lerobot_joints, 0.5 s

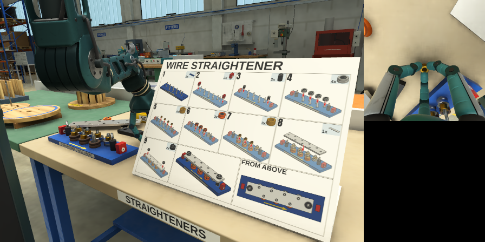R joints -66 -3 95 -22 -58 -144, 249 298 19, 0 0 -100, -80 -60 0, 14, tips 0 -14 152, 13 7 152, -14 8 152. Torso joints 843. Base. Camera 134 -462 295, 28 92 -28, 95 -30 -5
{"j1.pos": -66.2, "j2.pos": -3.1, "j3.pos": 95.3, "j4.pos": -21.8, "j5.pos": -58.1, "j6.pos": -144.5, "grip.pos": 9, "thumb_x.pos": 0.0, "thumb_y.pos": -14.4, "thumb_z.pos": 152.3, "index_x.pos": 12.6, "index_y.pos": 7.3, "index_z.pos": 152.4, "middle_x.pos": -14.2, "middle_y.pos": 8.2, "middle_z.pos": 152.1, "t1.pos": 843.0, "forward.pos": 0.0, "left.pos": 0.0, "turn_left.pos": 0.0}

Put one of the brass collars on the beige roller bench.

{"j1.pos": -66.3, "j2.pos": -3.3, "j3.pos": 94.9, "j4.pos": -22.2, "j5.pos": -57.4, "j6.pos": -143.9, "grip.pos": 0, "thumb_x.pos": 0.0, "thumb_y.pos": -3.5, "thumb_z.pos": 146.3, "index_x.pos": -2.0, "index_y.pos": 0.5, "index_z.pos": 144.5, "middle_x.pos": -1.0, "middle_y.pos": 2.1, "middle_z.pos": 144.9, "t1.pos": 843.0, "forward.pos": -0.1, "left.pos": 0.0, "turn_left.pos": 0.0}
